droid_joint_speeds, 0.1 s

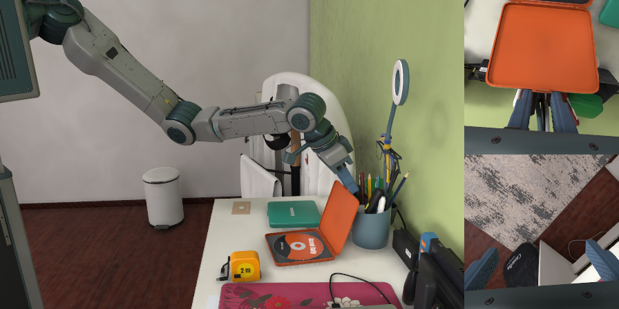R joints 45 0 65 0 -110 0, 724 -240 192, 0 0 -100, 0 100 0, 110. L joints 30 32 69 8 -79 42, 674 624 153, 29 40 -87, -80 59 0, 23. Torso joints 816. Camera 1123 -128 515, -72 63 -31, 67 74 -6

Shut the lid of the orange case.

[0.00, 0.00, 0.01, 0.00, -0.01, 0.00, 0.00, -0.35, -0.01, 0.50, -0.22, 0.16, 0.30, 1.00, -0.001]
